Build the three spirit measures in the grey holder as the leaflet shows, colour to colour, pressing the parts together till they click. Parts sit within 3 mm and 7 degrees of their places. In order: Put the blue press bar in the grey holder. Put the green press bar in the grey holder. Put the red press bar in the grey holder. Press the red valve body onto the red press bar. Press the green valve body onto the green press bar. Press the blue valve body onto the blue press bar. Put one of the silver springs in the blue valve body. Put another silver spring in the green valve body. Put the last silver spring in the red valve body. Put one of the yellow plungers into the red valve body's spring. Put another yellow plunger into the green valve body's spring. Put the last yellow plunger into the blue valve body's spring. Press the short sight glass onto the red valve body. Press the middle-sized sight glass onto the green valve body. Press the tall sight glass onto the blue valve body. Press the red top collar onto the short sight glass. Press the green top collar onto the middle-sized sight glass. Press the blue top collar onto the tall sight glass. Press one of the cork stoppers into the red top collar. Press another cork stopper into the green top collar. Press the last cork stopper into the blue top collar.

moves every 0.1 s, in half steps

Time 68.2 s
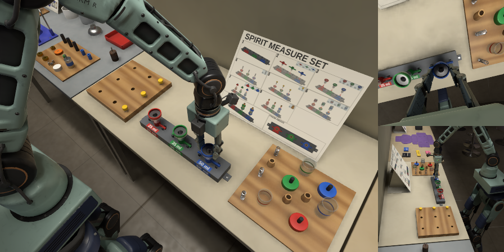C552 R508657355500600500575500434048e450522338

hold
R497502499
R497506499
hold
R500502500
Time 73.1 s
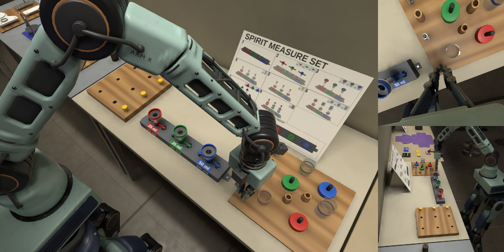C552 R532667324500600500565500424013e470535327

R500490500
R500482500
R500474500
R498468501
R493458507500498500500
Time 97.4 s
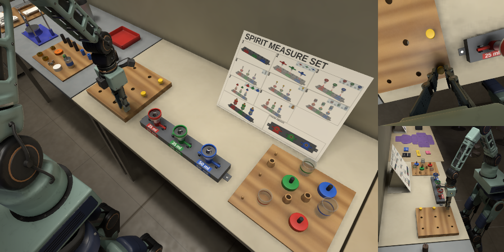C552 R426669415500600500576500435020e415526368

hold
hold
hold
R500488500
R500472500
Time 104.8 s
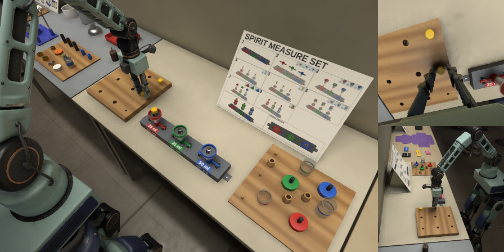C552 R443670434500600500576500434036e421536377

hold
hold
hold
hold
hold
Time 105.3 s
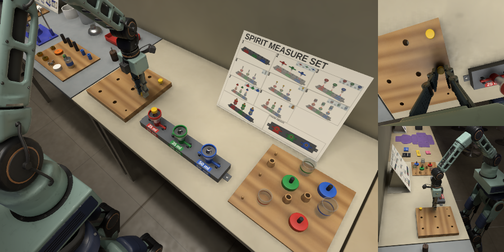C552 R443670434500600500576500434020e421536377

hold
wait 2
R500486500
R500472500
R500460500
R503456498
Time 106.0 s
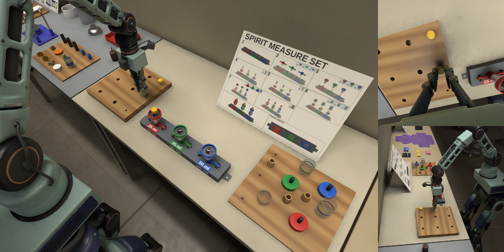C552 R443666434500600500576500434020e421533374

R517452489
R532452476
R553456457
R568458443
R572462431
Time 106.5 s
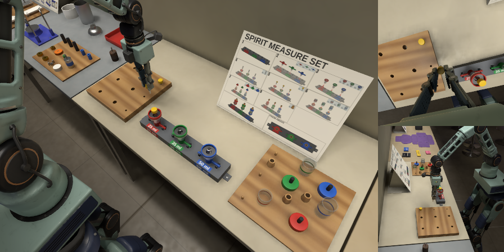C552 R454652425500600500576500435020e424525364

R568466426
R565472424
R564474419
R559478415
R556480410
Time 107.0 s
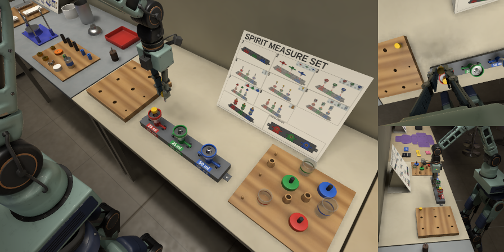C552 R472644404500600501576500435020e429518351

R549484408
R544488406
R536492409
R529498416
R517504438
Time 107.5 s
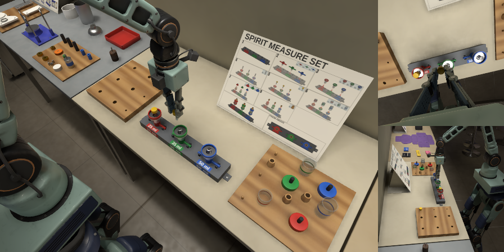C552 R483641379500600501576500435020e430514338

R508508466
R504506485
hold
hold
hold
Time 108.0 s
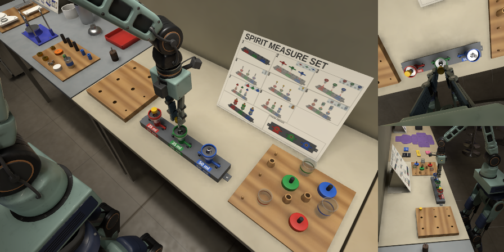C552 R484642375500600500576500435020e431513337

R499496503493500507500
R499494503483500514500
R502494503478500517500
R502492503477500520500
R502490503477500520500
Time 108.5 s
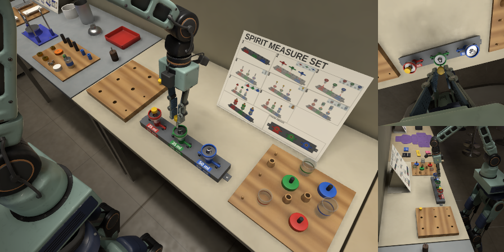C552 R485640375486598483576500435020e436518345

R502492503477500520500
R501494504479500519500
R499494503481500518500
R500496500488500510500
hold
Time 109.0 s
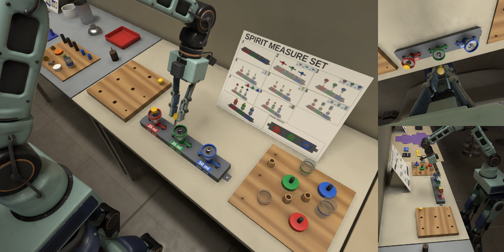C552 R485639376473591468576500435020e444527354

hold
hold
hold
R501504502
R499510503
R498522501
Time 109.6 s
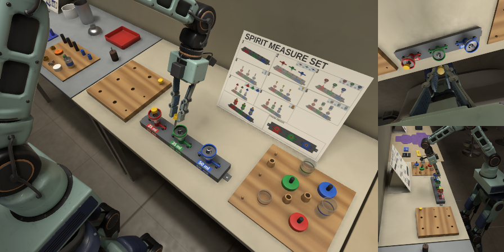C552 R485640376473591468576500435020e445527355

R500534500
R502540499
R500536500
R500526500
R500516500
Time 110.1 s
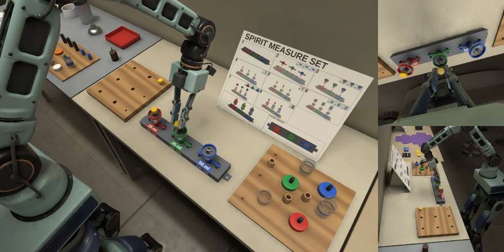C552 R485649376473591468576500435020e447531358

hold
hold
hold
hold
R500500500500500500513
hold
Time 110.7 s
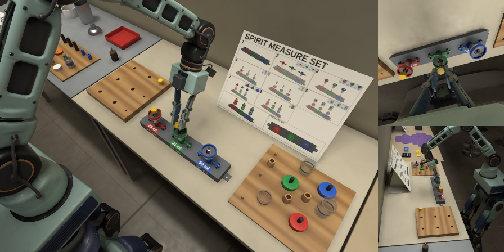C552 R485650376473591468576500435022e448531358

hold
hold
hold
hold
R504506502
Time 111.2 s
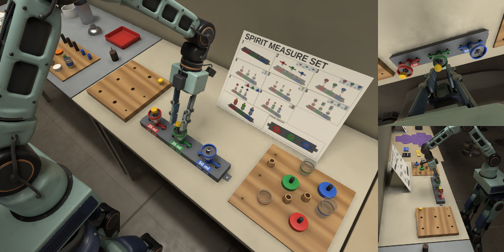C552 R485650376473591468576500435033e447531358

R506510506
hold
R502502503
hold
R500500500
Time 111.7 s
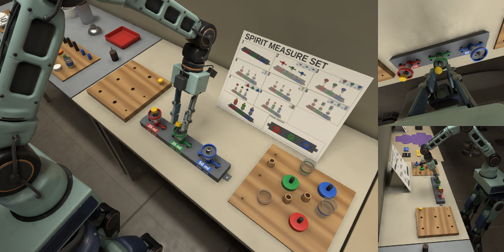C552 R486651377473591468576500435033e449533359

hold
hold
R500500500500500500467
hold
hold
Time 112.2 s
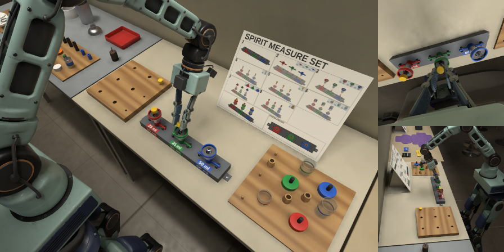C552 R485651377473591468576500435021e448532359

hold
hold
hold
R500496500
R501488502
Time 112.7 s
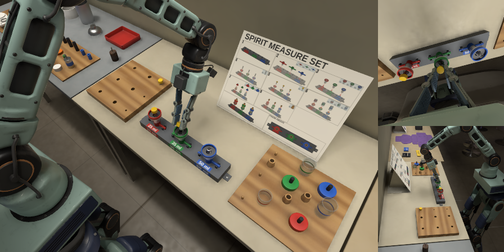C552 R485651377473591468576500435020e448532359

R501478502
R503470501
R500470500505500497500
R497476495516500487500
R494480492524500479500
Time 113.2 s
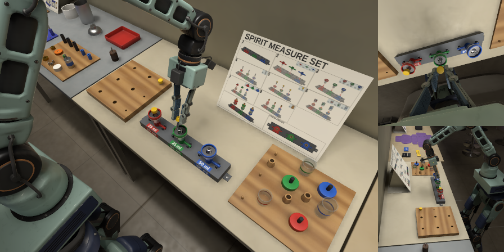C552 R485644377479595476576500435020e444526354

R494486492528500477500
R496492493526500478500
R496494493525500476500
R494496494527500475500
R493498493528500477500
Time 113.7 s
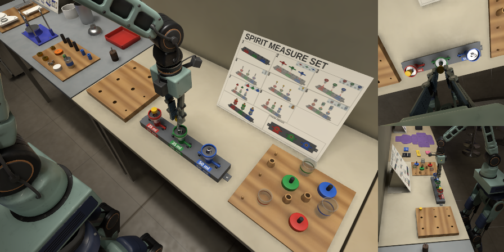C552 R484642375502600501576500435020e431514338

R496500493526500478500
R496502493526500478500
R496502493521500481500
R499500496511500491500
hold
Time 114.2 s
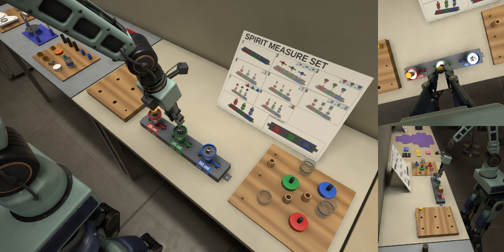C552 R483642373516597519576500434020e423509327

hold
hold
hold
hold
R499500498
hold
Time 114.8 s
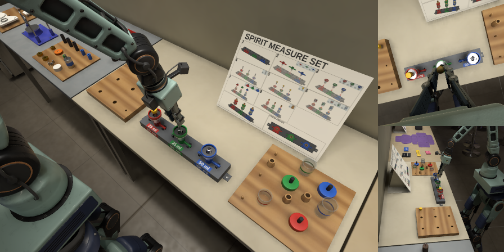C552 R483642373516597518576500435020e423509327

hold
hold
R500506500504500499500
R500510500508500502500
R500512500508500502500
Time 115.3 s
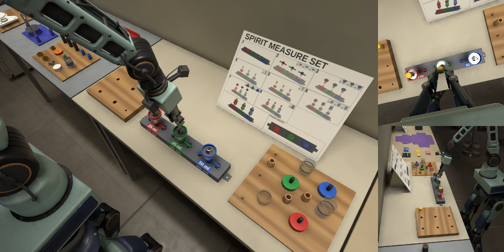C552 R483643373515596522576503435020e424509326

R501510502507500503500
R498506501504500502500
R500502500
hold
hold
R500508500
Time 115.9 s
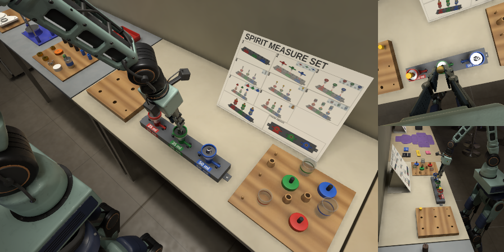C552 R483645373514596524575505435020e426509326

R500516500
R501522502
R500526500
R502526499
R500524500
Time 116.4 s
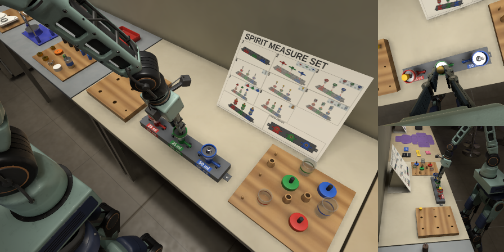C552 R483651373514596524576505435020e431511329

R500518500
R500514500
hold
hold
hold
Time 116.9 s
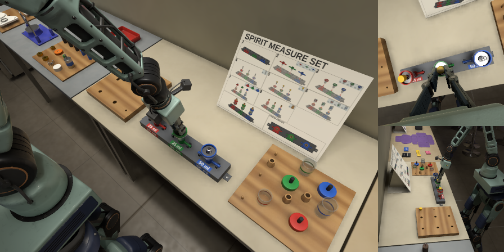C552 R483654373514596524575505435020e434512330

R500500500500500500512
hold
hold
hold
hold
hold
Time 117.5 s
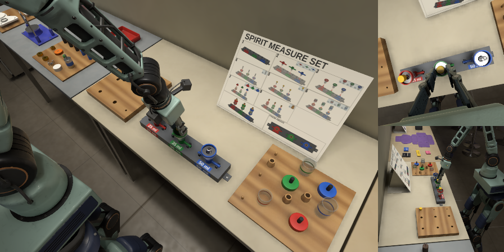C552 R483654373514596524575505435033e434512330

R500490500
R500478500
R500470500
R498468504500500500503
R496468519498500501500
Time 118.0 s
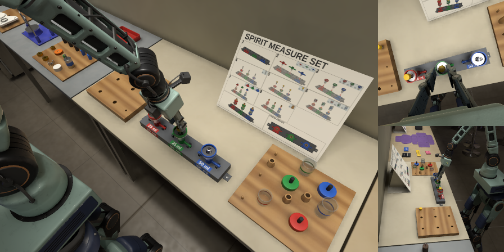C552 R483647374514596524575505434035e428510328

R488474539495500503500
R479484566493500504500
R474494587492500506500
R471502598489500505500
R471510598489500505500
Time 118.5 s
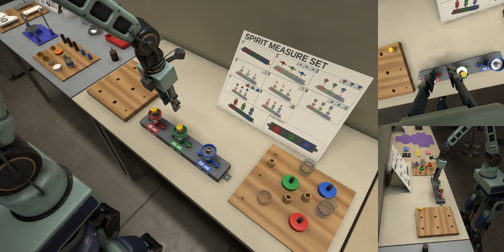C552 R477644395510598516575503434036e426512338

R471514601492500506500
R471516601493500507500e501534578
R470516596492498506500
R470518599492498506500
R473522597492500506500
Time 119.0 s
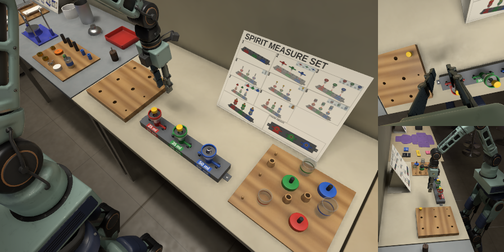C552 R469648419505600507576501435036e426522359

R471526598492500506500
R472528595492500506500
R473528593493500504500
R475530586
R477530578501498502500
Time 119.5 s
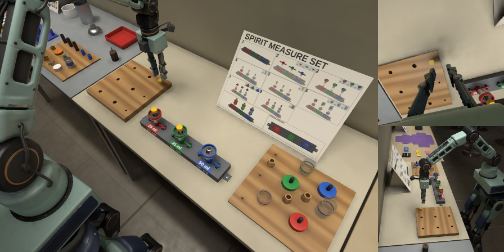C552 R462656445501600499575499434036e427540379

R485526553
R491520530
R496510512
hold
hold
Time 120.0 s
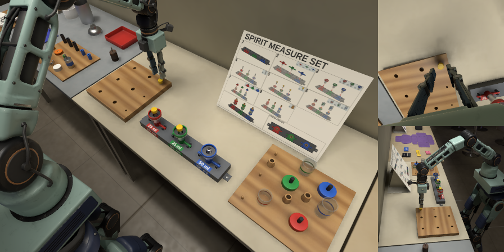C552 R459660453500600500576500435036e427546384

hold
R500512500
R498526501
R498536501
R501538502
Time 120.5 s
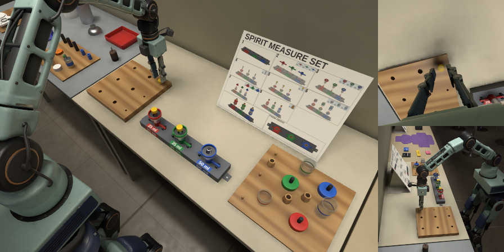C552 R459666453500600500576500435036e427548385

R501528502
R500518500
R500508500
hold
hold
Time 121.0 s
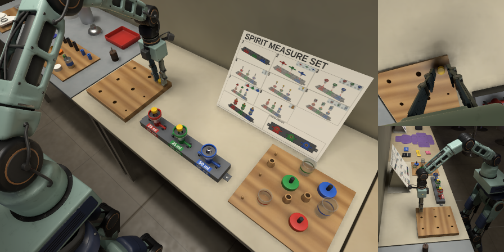C552 R459670453500600500576500435036e428551386

R500498500500500500464
hold
R500500500
hold
hold
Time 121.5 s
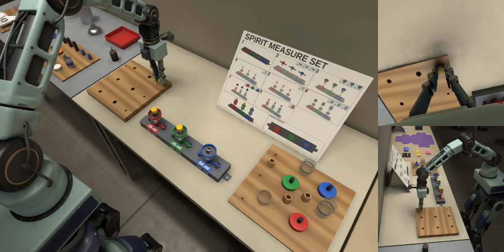C552 R459670453500600500576500435020e428551386

hold
hold
hold
R500488500
R500472500
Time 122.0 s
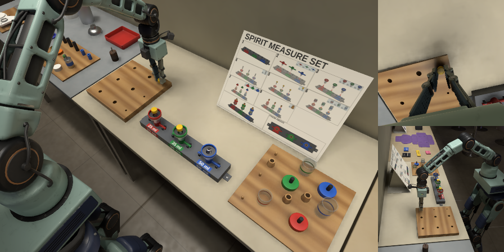C552 R459669453500600500576500435020e428550386

R500458500
R502454496
R512456482
R525458465
R541464442
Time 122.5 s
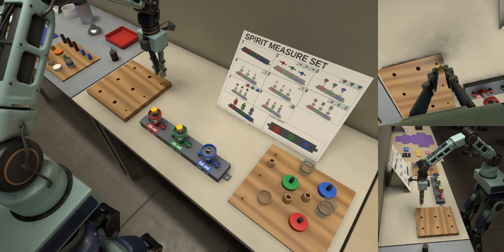C552 R463656448500600501576500435020e428543381

R553466424
R556468415
R555472413
R551478411
R551480411
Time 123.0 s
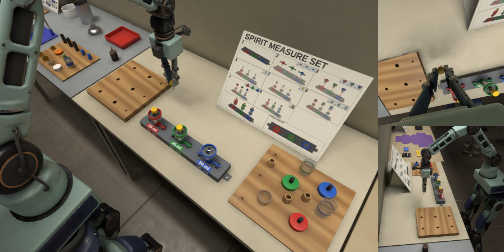C552 R478649424500600501576500435020e433530367

R551480406
R550480405
R548482406
R545484405
R542488405
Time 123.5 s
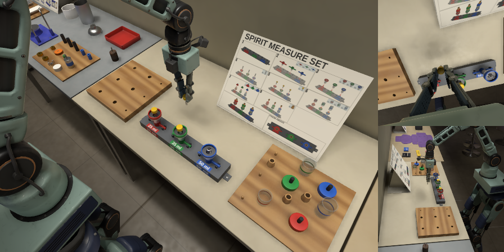C552 R491644399500600501576500435020e437522353

R545488401
R541488403
R540490401
R537492404
R535494400
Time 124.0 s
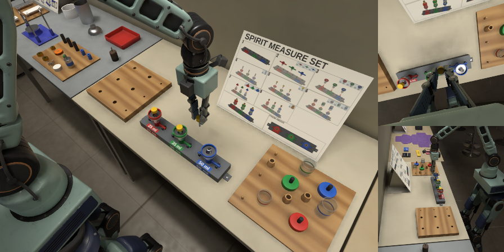C552 R502641372500600501576500435020e440518341

R531498405
R526502416
R518506440497502499500
R510508465
R503506483
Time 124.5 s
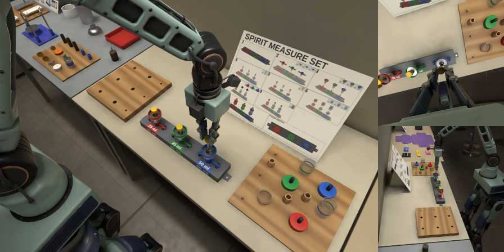C552 R508642355500600500575500434020e442517334

hold
hold
hold
hold
R501504502
R502508503
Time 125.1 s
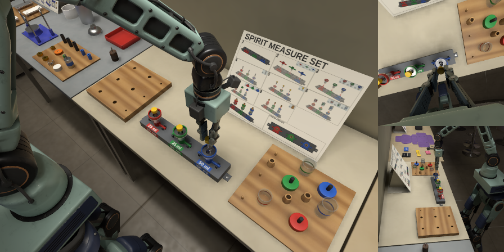C552 R508643355500600500575499434020e442517335

R503520501
R500532500
R500540500
R501538502
R500528500
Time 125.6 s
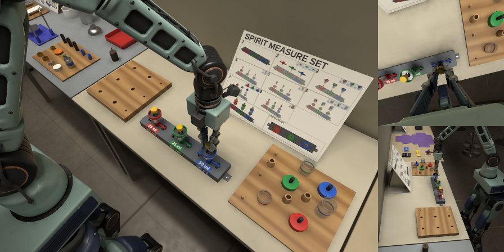C552 R508651355500600500575500434020e447520337

R500514500
R500506500
hold
hold
hold
R500500500500500500513
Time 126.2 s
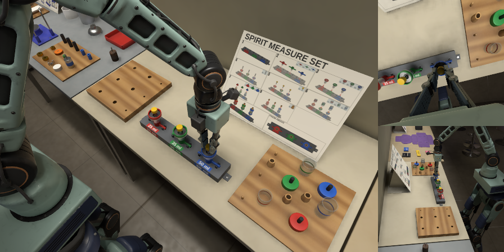C552 R508653355500600500575500434020e448521338

hold
hold
hold
hold
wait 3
R500492500
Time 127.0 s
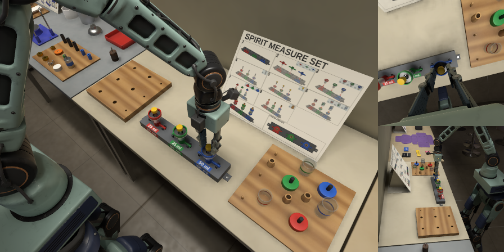C552 R508653355500600500575500434033e448521338

R500480500
R500466500
R500458500
R500464500
R500476500
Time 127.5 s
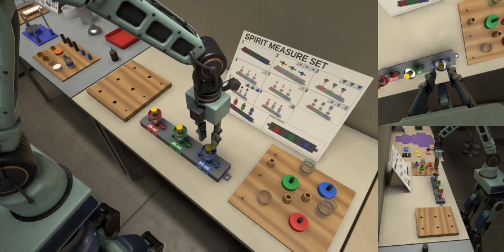C552 R508645355501600500575499434033e443518335

R500488500
hold
hold
hold
B499498500
B499494500
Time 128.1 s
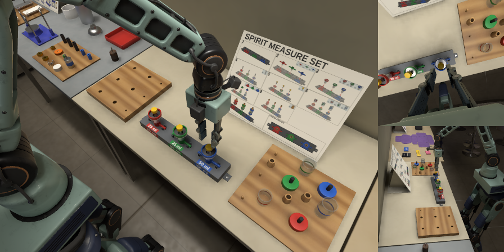C552 R508643355501600500575499434033e443517335

B498488500
B497481500
B497476500
B497472500
B496468499
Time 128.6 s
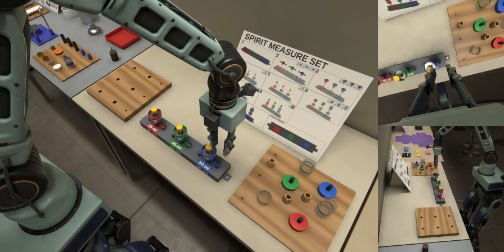C552 R516643348501600500575499434033e451517328

B495466499
B495466500
B495466500
B496468500
B496471500
